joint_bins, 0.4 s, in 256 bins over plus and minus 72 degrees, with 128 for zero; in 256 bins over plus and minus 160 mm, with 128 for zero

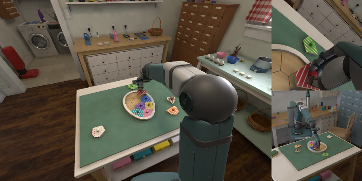R joints -13 16 101 30 -2, 608 138 73, -5 -3 -100, 97 24 -6, 10, tips 15 35 124, 24 60 126, 7 60 125. Torso joints 474. Base. Camera 25 173 574, 75 0 -66, 0 -100 0

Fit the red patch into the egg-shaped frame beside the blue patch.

128 129 133 120 128 0 129 128 129 128 128 128 128 126 127 128 128 128 128
